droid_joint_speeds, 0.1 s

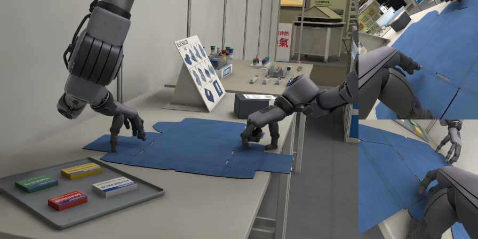R joints -17 13 83 -117 72 73, 253 -145 822, 1 15 -99, 7 99 15, 29, tips 15 16 108, 24 76 109, 5 44 74, -11 40 66, -27 37 60. L joints -16 22 82 -105 54 91, 331 223 844, 9 -13 -99, -51 84 -15, 91, tips 15 4 124, 25 -101 126, 5 -102 125, -16 -102 122, -39 -99 104. Torso joints 616. Base. Camera -978 471 1242, 93 -28 -24, -28 -96 3

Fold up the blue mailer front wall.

[0.38, 0.01, -0.32, -0.03, 0.13, 0.00, 0.69, 0.000, 0.000, 0.000, 0.000, 0.000, 0.000, 0.000, 0.000, 0.000, 0.000, 0.000, 0.000, 0.000, 0.000, 0.000, -0.18, -0.01, 0.14, 0.01, -0.10, 0.00, 0.06, 0.000, 0.000, 0.000, 0.000, 0.000, 0.000, 0.000, 0.000, 0.000, 0.000, 0.000, 0.000, 0.000, 0.000, 0.000, 0.000, 0.000, 0.000, 0.00]
